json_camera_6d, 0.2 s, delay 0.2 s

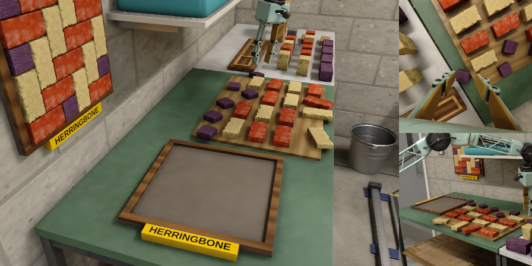R 282 -338 1554, -13 88 46, -81 18 -56, 66. Base. Camera 622, 1 -85 -52
{"arm": {"position": [0.282, -0.338, 1.554], "rotation": [0.577, 0.447, -0.684, -0.807, 0.179, -0.563], "gripper": 0.066}, "base": [0.000, 0.000, 0.000]}

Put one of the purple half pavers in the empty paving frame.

{"arm": {"position": [0.275, -0.318, 1.591], "rotation": [0.524, 0.487, -0.698, -0.836, 0.140, -0.530], "gripper": 0.066}, "base": [0.000, 0.000, 0.000]}
